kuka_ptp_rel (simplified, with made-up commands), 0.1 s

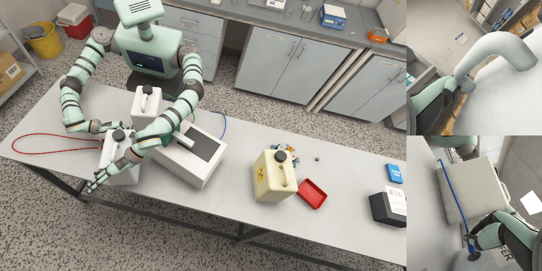R joints 84 28 -40 66 148 -83 -67, 574 75 54, 10 65 -76, -56 66 49, 0, tips 21 38 103, 14 50 105, 6 38 52. L joints 115 47 -91 46 137 -43 -10, 790 136 131, 29 -19 -94, -76 54 -35, 23, tips 43 -89 63, 23 -121 81, 4 -129 86. Torso joints 144. Base. Camera 976 422 853, -53 -3 -85, -22 97 11

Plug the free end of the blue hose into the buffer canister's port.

R: PTP_REL {A1 0.06, A2 -0.90, A3 0.88, A4 -1.31, A5 -0.51, A6 -1.00, A7 0.09}
R: SET_thumb({thumb_x -0.2, thumb_y 0.6, thumb_z -1.1})
L: PTP_REL {A1 -0.16, A2 -0.08, A3 0.08, A4 -0.15, A5 0.06, A6 0.00, A7 -0.15}
L: GRIP(25.2)
